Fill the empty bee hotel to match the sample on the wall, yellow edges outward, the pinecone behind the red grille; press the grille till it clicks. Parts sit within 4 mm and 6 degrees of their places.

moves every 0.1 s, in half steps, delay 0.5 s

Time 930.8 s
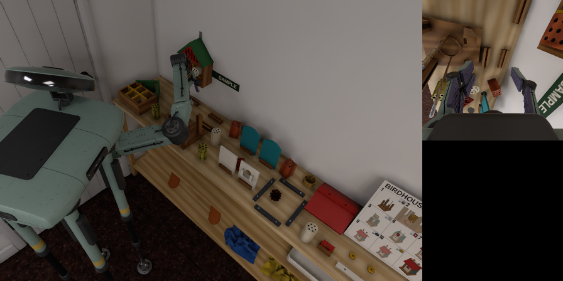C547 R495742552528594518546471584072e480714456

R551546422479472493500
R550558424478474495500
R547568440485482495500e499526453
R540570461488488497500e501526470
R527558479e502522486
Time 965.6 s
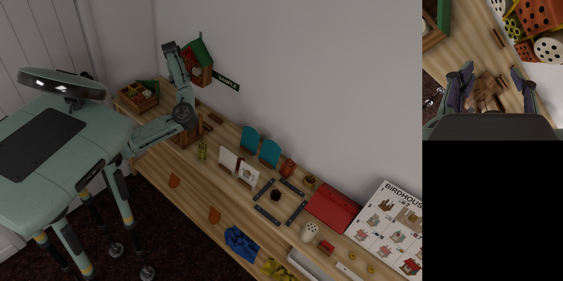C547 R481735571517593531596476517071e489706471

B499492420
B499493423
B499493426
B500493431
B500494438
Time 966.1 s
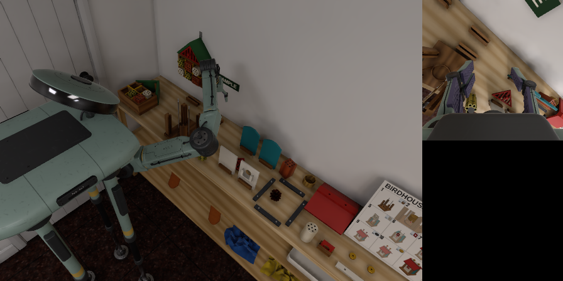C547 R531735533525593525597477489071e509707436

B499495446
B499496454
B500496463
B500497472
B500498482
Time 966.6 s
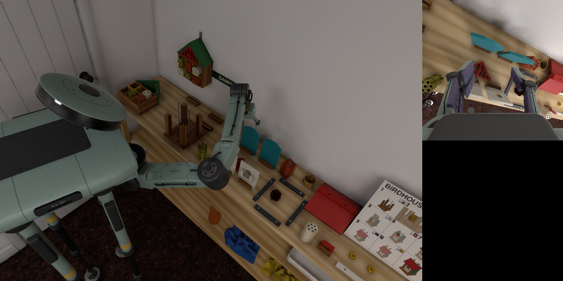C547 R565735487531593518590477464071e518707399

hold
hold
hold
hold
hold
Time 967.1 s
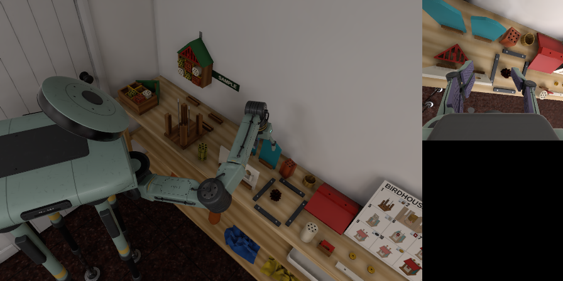C547 R577735460533593513584477452071e519707376

R505502489500504500500
R513506475502510501500
R527512451504520502500
R538516431505530502500e485510465
R545520415508536501500e481510459
R548522408508540501500e481514459
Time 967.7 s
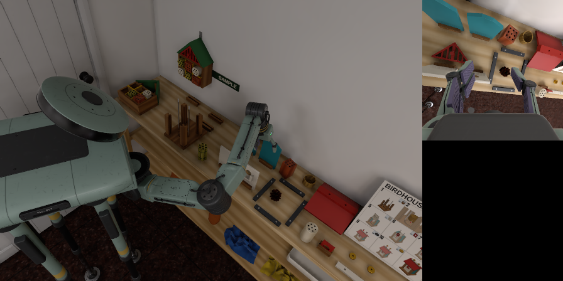C547 R578735459534593513584476451071e519706375

R547522407508540501500e485516465
R549522406508540501500e484516467
R549522406507540499500e485514469
R548522408507540499500e487514475
R548522408509538500500e490516478
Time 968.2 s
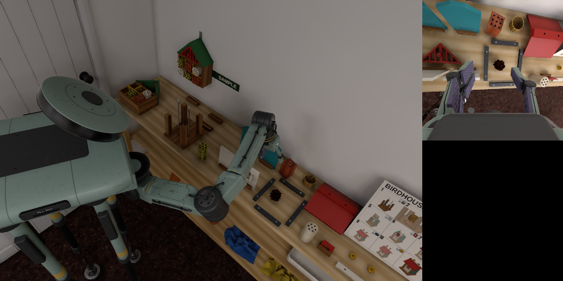C547 R585738445535593510573480434071e516709368

R548524408509538500500e493518481
R548524408509540500500e494518484
R551526407509540500500e498518490
R552530409511538500500e502520495
R553540412511538500500e505526498
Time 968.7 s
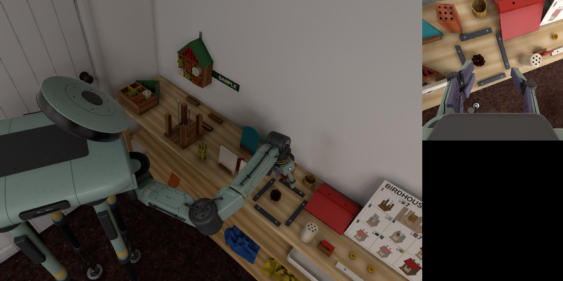C547 R598744421536593504544486411071e512713360

R551554431507530499500e510532502
R546564453504520500500e514534508
R534558474503512499500
R519538491
R506518501
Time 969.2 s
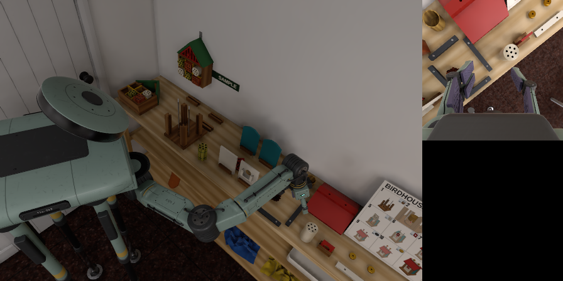C547 R611751397536593500511495401071e512718357

R502506501
hold
hold
hold
hold
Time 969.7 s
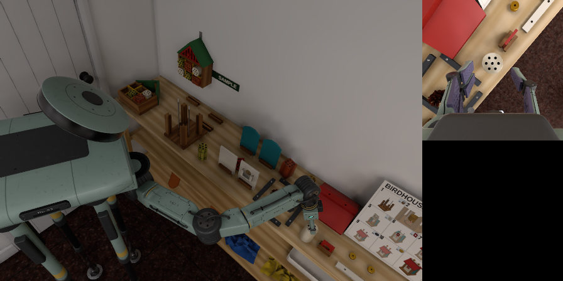C547 R621764385535594498494500400071e515725358

R501500503
R500500504
hold
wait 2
R503508497500500500491
R506518496
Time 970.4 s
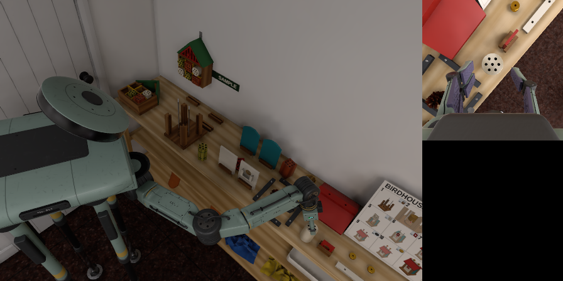C547 R621765386536593498494500400071e515726358

R510530498
R513534499
R513532499
R510524498
R504512500
hold
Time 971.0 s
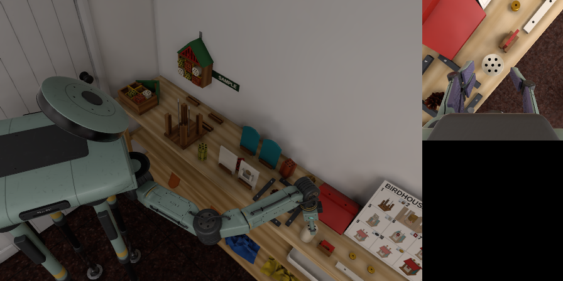C547 R621767386536593498494500400066e516727358

hold
R500500500500500500460
R500500500500500500460
R500500500500500500460
R500500500500500500460
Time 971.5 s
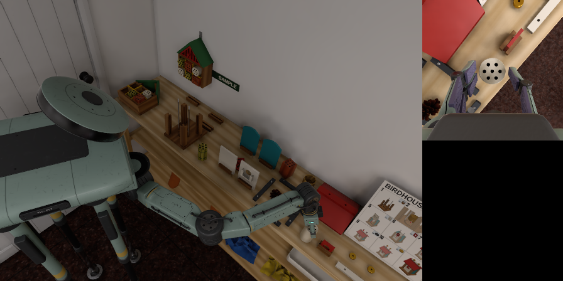C547 R624773385536593498494500400062e517731360

R500500500500500500490
R500500500500500500490
R498500499500500500490
hold
R500500500
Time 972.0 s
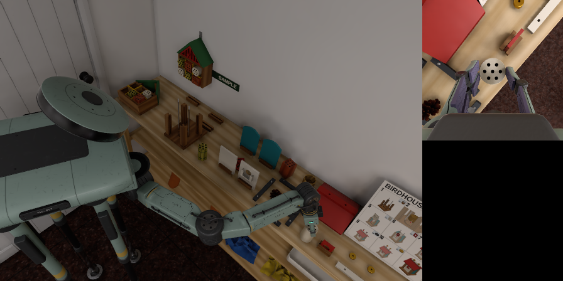C547 R624773385536593498494500400051e517731360

hold
hold
hold
hold
R500486500
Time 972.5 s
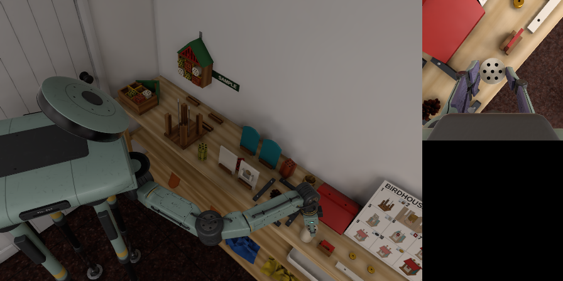C547 R624773385536593498494500400051e517731359

R499468502e500478504
R492440514500496500500e499464506
R482424531497492501500e496454509
R467424558496486500500
R456432579494480499500
R448448591494476499500
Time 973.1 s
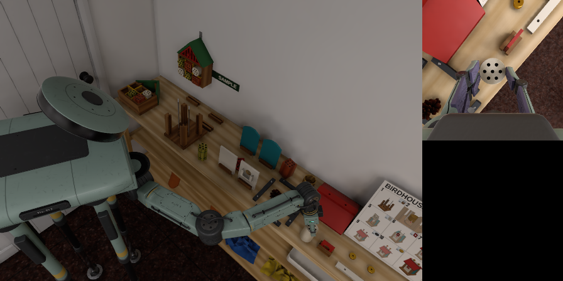C547 R624772385536593498494500400051e517730360

R446458594496474500500e491476500
R444466600496472500500e495474506
R444466600496472500500e501474513
R442466599496474500500e503478517
R442466599497474501500e506478520
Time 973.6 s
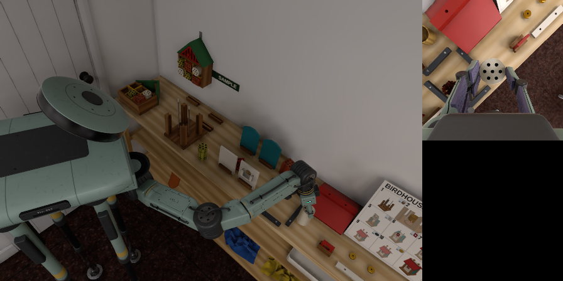C547 R616754399537593499506496400051e516720361

R442468599497472501500e508480526
R442468599497472501500e512480532
R440470598497474501500e511480534
R437468601497472501500e513478539
R436468598497472501500e514480542
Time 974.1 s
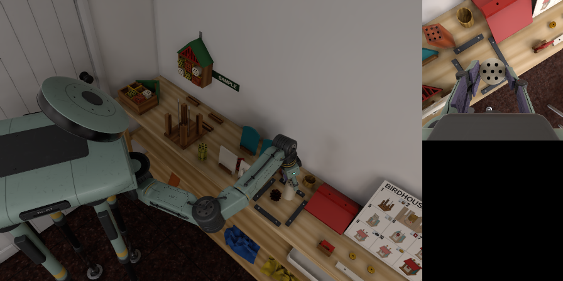C547 R602745424537593503529492405051e515714363

R438468597497472501500e514480546
R438470597499472502500e513480548
R439470595499472502500e512480551
R439470591498474499500e513484554
R446474581498478499500e523508556
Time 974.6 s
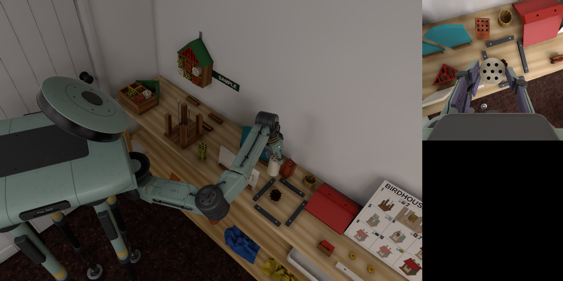C547 R586737450535593509552489415051e517708371

R462482560500484500500e521516545
R476488539500488500500
R488494517
hold
hold
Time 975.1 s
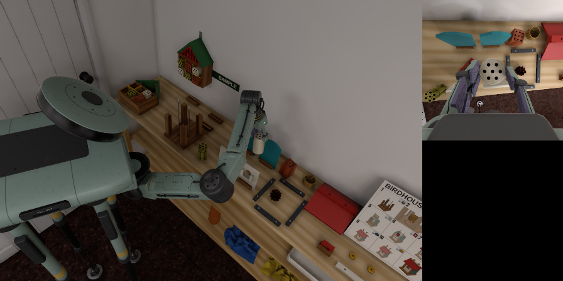C547 R570729474532594515570487430051e521703384

hold
hold
B500500501
B500501505
B500503513
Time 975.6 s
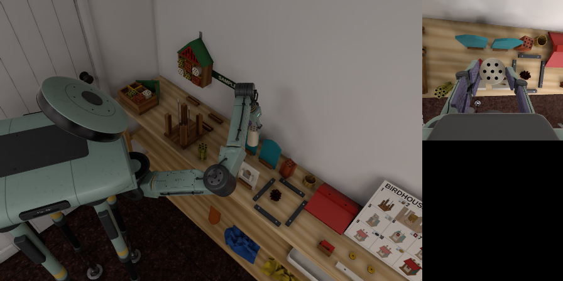C547 R565727481531594517575487435051e524705390

B500505523
B500506534
B500508543
B500510551
B500511558
B500512566
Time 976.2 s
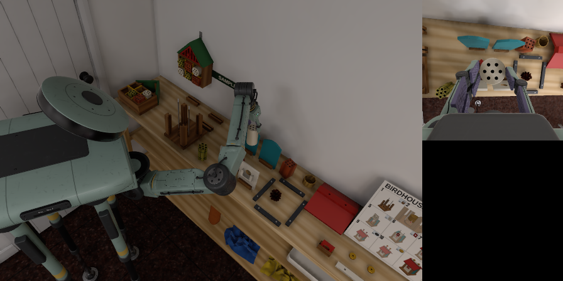C547 R564727484530594518576488436051e523705393

B500514572
B500515576
B499515579
B499515580
B499516582
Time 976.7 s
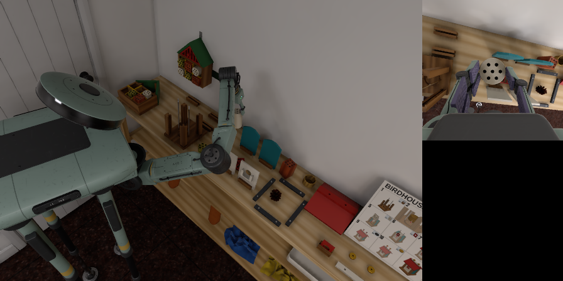C547 R542727518527594523586488451051e517705425

B500516582
R499500502 B500515580
B500515578
B499514573
B499513569
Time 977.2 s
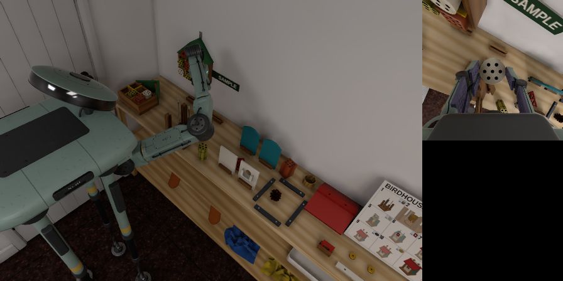C547 R501727558520594529596487474051e503705458

B500512563
B500511556
B500509547
B500507539
B500505528
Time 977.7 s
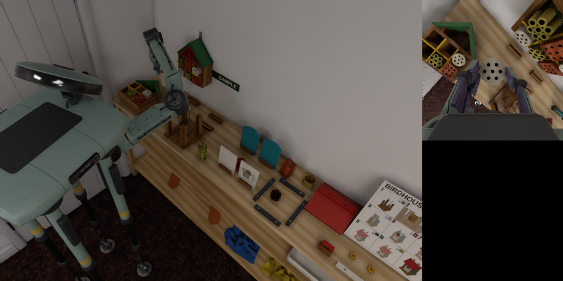C547 R446727589511594533599487502051e475705494

B500504519
B500502509
hold
hold
hold
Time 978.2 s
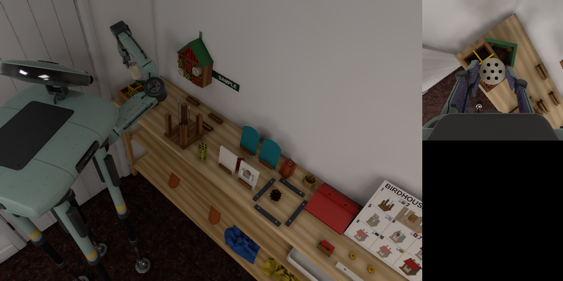C547 R404727601505594535597487521051e452705513

hold
R496508500499498502500
R491522500500498504500
R482544501500494509500
R476560500499492513500
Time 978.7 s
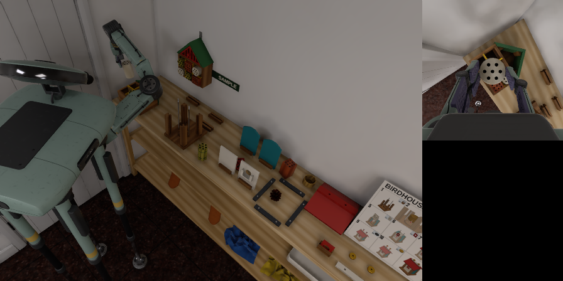C547 R397727602503594535596487524051e447705516

R476570500497492516500e521552503
R480570500498492514500e521548498
R489552500500496509500
R494534499500498504500
R498514499
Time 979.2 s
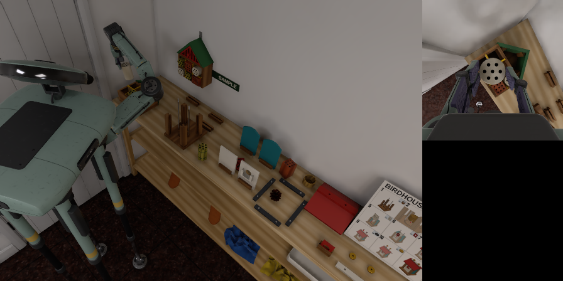C547 R395732602500594535596490526050e449709516

R500504500
hold
hold
hold
hold
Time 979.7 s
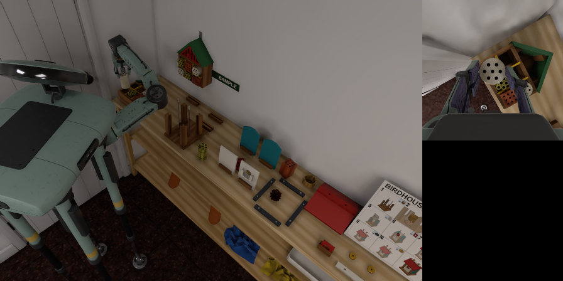C547 R390747602489593534595500532051e453720516

R503500499
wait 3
R497512501
R496524500
R496528500
R498522499
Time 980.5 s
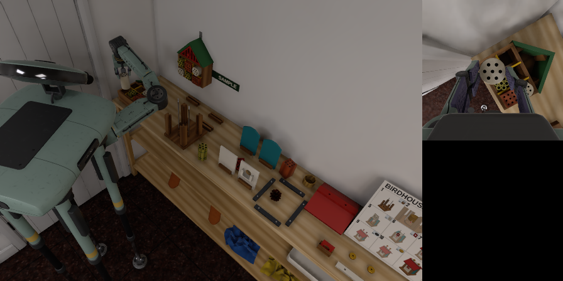C547 R391747602489593534595500531051e453720516

R504514500
R511510500
R508512501
R502518501
R498526499
R498536499e506512496
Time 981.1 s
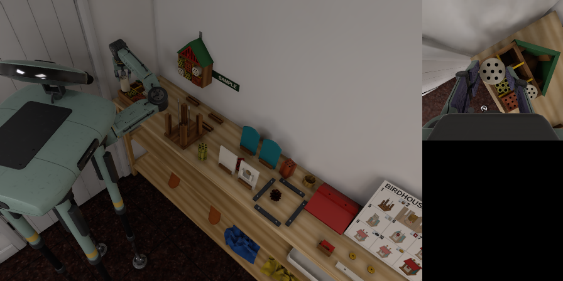C547 R390752602489593534595500531051e454722516

R498544499e506514496
R498548499
R500550500
R500546500
R500532500
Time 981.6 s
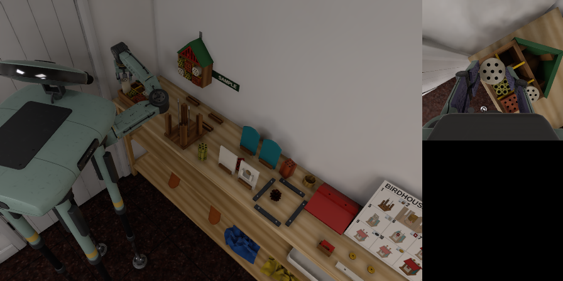C547 R391756602489593534595500531051e455725516

R500520500
R500508500
hold
R500502500
hold
